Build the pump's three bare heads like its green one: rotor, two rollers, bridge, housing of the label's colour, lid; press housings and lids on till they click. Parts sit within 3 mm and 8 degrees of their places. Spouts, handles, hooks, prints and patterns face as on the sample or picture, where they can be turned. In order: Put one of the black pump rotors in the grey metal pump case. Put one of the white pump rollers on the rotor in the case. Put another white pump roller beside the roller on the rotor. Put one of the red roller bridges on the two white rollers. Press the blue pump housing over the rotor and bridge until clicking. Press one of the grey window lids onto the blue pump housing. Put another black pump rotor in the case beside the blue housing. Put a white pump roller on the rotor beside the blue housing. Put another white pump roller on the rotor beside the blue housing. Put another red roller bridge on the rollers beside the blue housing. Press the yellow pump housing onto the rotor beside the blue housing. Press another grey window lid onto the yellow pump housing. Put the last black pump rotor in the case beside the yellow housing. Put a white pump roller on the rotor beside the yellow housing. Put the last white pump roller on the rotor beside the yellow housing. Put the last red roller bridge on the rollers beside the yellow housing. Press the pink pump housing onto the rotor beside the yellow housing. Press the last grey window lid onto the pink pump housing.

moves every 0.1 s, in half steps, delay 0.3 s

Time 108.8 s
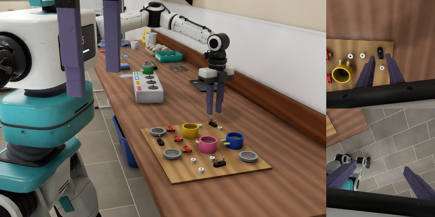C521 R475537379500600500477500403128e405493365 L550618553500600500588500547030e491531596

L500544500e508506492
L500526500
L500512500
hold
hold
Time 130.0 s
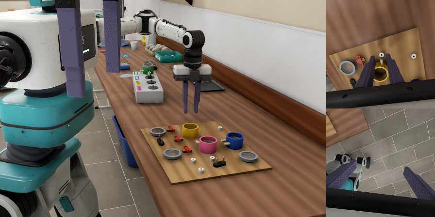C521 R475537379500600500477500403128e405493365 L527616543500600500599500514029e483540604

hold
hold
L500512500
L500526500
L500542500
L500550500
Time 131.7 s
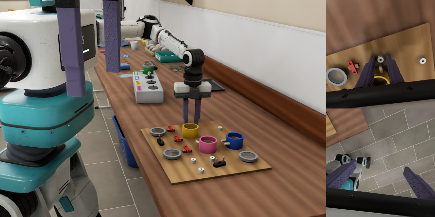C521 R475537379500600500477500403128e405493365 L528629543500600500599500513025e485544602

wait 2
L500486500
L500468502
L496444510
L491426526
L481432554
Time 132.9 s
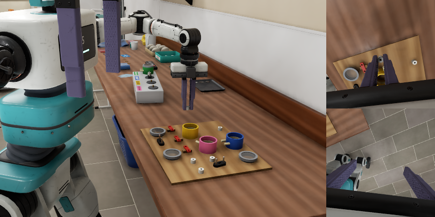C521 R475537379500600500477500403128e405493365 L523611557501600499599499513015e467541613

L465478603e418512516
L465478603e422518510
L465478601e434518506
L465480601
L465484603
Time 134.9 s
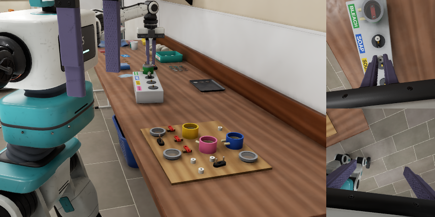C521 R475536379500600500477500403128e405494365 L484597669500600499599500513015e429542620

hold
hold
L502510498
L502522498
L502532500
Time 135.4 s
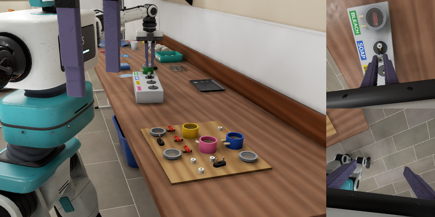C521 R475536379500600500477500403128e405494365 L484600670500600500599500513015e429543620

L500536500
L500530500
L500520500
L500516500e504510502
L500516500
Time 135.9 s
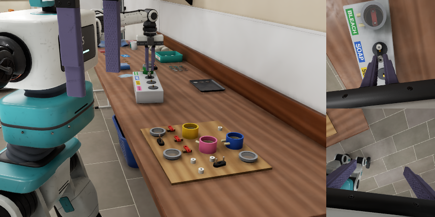C521 R475537379500600500477500403128e405494365 L484607670500600500599500513015e428544620

L500516500
L500514500
L500508500
hold
hold
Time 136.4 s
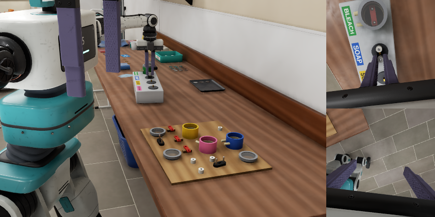C521 R475536379500600500477500403128e405494365 L484612670500600500599500513015e428545620

L500500500500498500510
hold
hold
hold
hold
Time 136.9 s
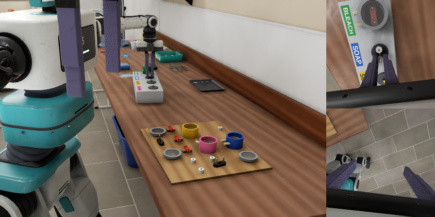C521 R475537379500600500477500403128e405494365 L484613670500600500599500514025e428545620

hold
L500488500
L502470498500500500495
L504448486
L507436468
L510452436
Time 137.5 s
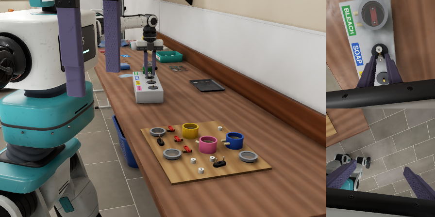C521 R475536379500600500477500403128e405494365 L484610670500600500599500514025e428545620

L516476406498498500500
L519492393498496500500e470510495
L521498391498496500500e482512496
L521500391498496500500e486512496
L521502391498496500500
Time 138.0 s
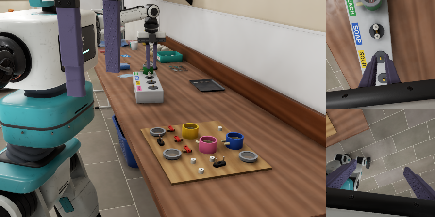C521 R475536379500600500477500403128e405494365 L489599648501600501599499515020e420544619

L521504389496496500500
L521506389496496502500
L521506389498496502500e522500505
L523508389498496500500e526502505
L521510391498496500500e538504505
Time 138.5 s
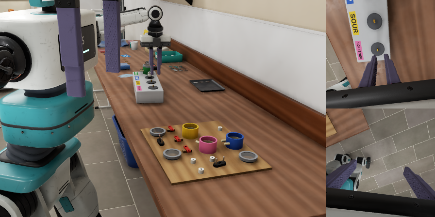C521 R475537379500600500477500403128e405493365 L494599618500600501598500519020e419545619

L521512391498496500500
L521514391498494500500
L521516391
L521518393498496500500
L521518393498496500500
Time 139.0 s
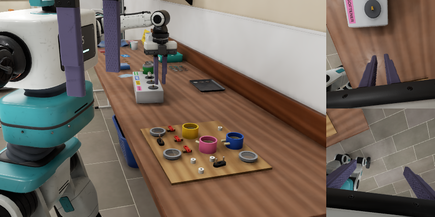C521 R475537379500600500477500403128e405493365 L499602591500600501597500523020e431544621

L521518393498496500500
L519520395498494500500
L519520395
L521520395498496498500
Re502500500 L520526405e593496456
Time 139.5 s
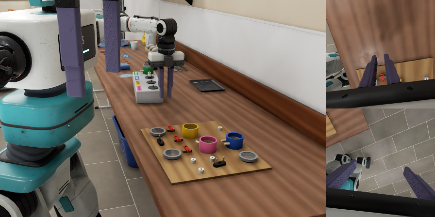C521 R475537379500600500477500403128e405493365 L504607561500600501596500527020e456541618

L516532420e579498456
L509532452e545502471
L504528482498500500500
L502516498
hold
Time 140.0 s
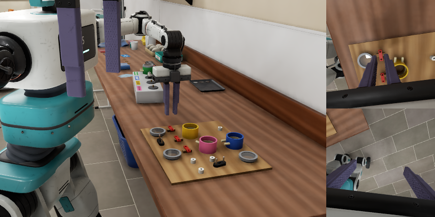C521 R475537378500600500477500403128e405494365 L509616538500600501596500529020e479541607

hold
hold
L500510500
L500522500
L500534500
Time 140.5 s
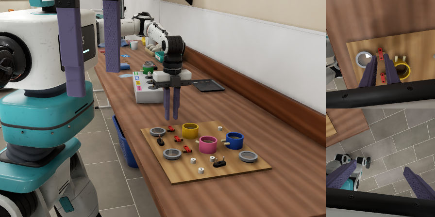C521 R475536379500600500477500403128e405494365 L509617538500600500596500529020e480542606

L500542500
L500534502
L500522500
L500510500
hold
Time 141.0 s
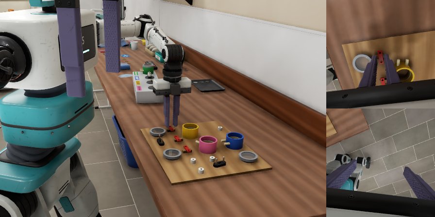C521 R475537379500600500477500403128e405494365 L509626538500600500596500529020e480544606

L500500500
L500500500500500500488
hold
hold
hold
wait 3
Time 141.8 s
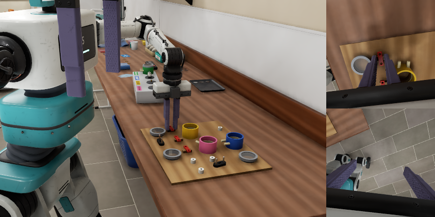C521 R475537379500600500477500403128e405494365 L509627538500600500596500529011e480545606

L500500500500500500495
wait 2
L500488500
L500472502
L498450512
L495436528
L487442556
L482456582
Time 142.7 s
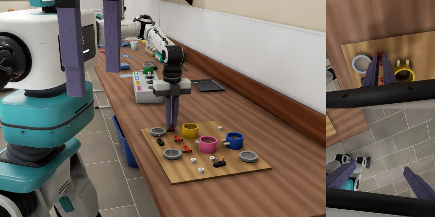C521 R475537379500600500477500403128e405494365 L509623538500600500596500529011e479543607

L480468597500504500500
L480476599
L480478599502504502500
L482478600502504502500
L482480600502504500500e414512508
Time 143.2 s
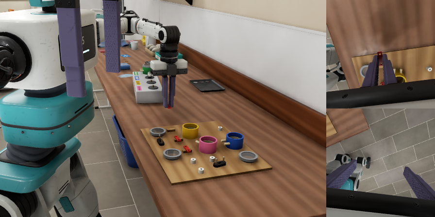C521 R475536379500600500477500403128e405494365 L505609558501600499596500527011e455542618

L480480601502504500500e422516504
L480480601502504500500e430516500
L480482601502504500500
L480484601502504500500
L480484601502504500500
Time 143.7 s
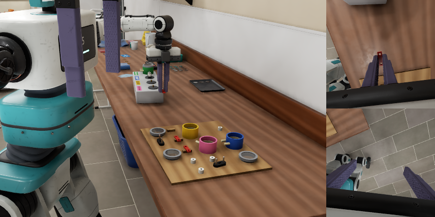C521 R475536379500600500477500403128e405493365 L500603586500600499597500524011e432545620

L481486603502504502500
L481488603502504500500
L480490601502504500500
L480490601502504500500
L483492602502504500500
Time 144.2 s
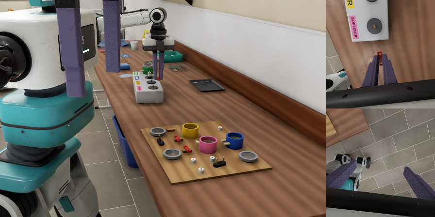C521 R475537379500600500477500403128e405493364 L495599614500600499598500520011e420545619

L483494602502504500500
L483494602502506500500
L483494602
L483496602502504500500
L482498600
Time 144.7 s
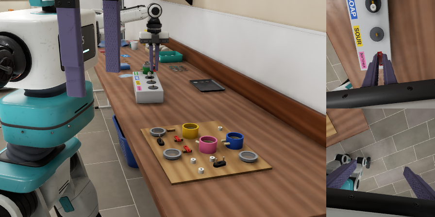C521 R475537379500600500477500403128e405493364 L489597643500600499599500516011e420543619

L484506592504502500500
L488514578
L493520548
L498524518
L502516504
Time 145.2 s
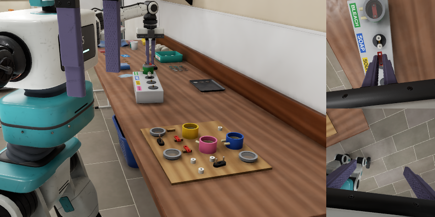C521 R475536379500600500477500403128e405494364 L484597671500600499599500513011e430540620

hold
hold
L502510498
L502520498
L502528500
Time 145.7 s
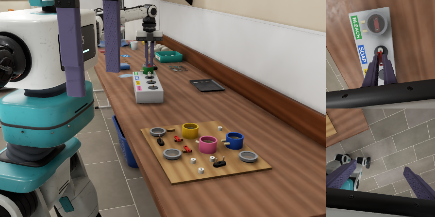C521 R475536379500600500477500403128e405493364 L483601674500600500599500513011e431541621

L502534500
L502530500
L500522500
L500516500
L500516500
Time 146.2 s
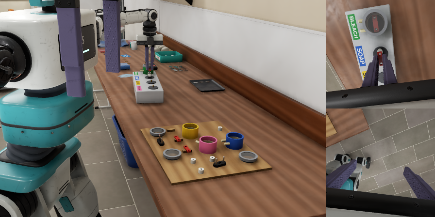C521 R475537379500600500477500403128e405493365 L484608674500600500599500513011e431542621

hold
hold
L500504500
L500500500
hold
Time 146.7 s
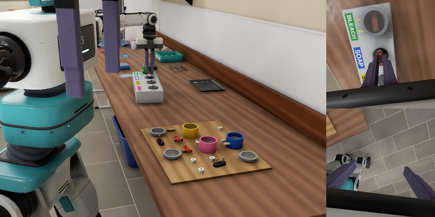C521 R475537378500600500477500403128e405493364 L484610674500600500599500513011e431542621

L500498500
hold
hold
L500498500500500500510
L500498500500500500509
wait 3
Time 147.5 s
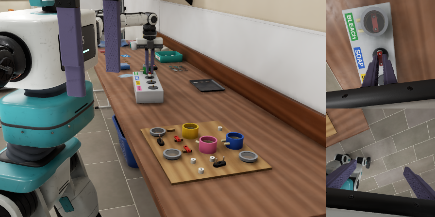C521 R475536379500600500477500403128e405493365 L484610674500600500599500513013e431542621

hold
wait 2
L500488500
L502474498500500500540
L509458480500500500540e494502498
L519450460500500500540
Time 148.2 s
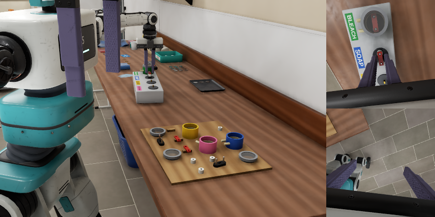C521 R475536379500600500477500403128e405493365 L484608674500600500599500513020e431542621

L532464435500500500539
L540484413
L546496405
L546500403498498500500
L548502401
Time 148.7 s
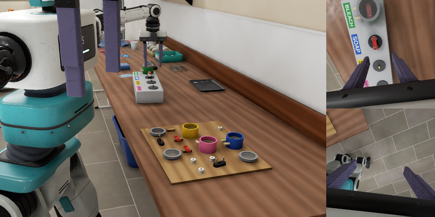C521 R475536379500600500477500403128e405493365 L491599660500600501599500513060e427542620

L548502403498498500500
L548502403
L548502403498498500500e532504503
L546504403e538504503
L546504403e544500503
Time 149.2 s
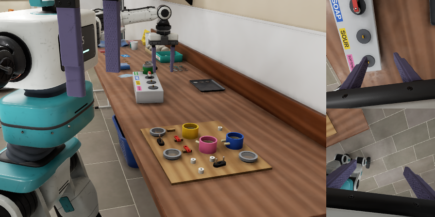C521 R475536379500600500477500403128e405493365 L503599633500600501599500515070e430541620

L548504405498498500500e550496501
L548504405e558498497
L548506405
L546508405
L546508405498498500500
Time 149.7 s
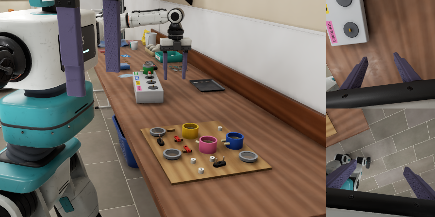C521 R475537379500600500477500403128e405494365 L517600603500600500599500516070e443541620

L546508405
L546508405500498498500
L548508405500498498500
Re500498500 L548508405e579494462
L546508405
